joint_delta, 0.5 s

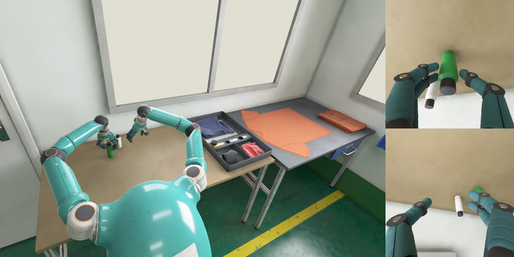R joints 120 60 -55 97 85 -95 -46, 601 -108 951, 35 13 -93, -34 94 0, 70, tips 0 -44 146, 12 43 147, -12 44 147. L joints 131 47 -81 74 -87 82 128, 656 54 879, 24 -8 -97, 32 95 0, 38, tips 0 27 145, 12 -28 146, -12 -28 146. Torso joints 304. Base. Camera -440 158 1727, 70 -46 -55, -50 -86 8

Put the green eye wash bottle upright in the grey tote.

R500500500500500500500499t500500500i500500500m500500500 L500500500500500500500476t500483495i500514497m500515497 B500500500
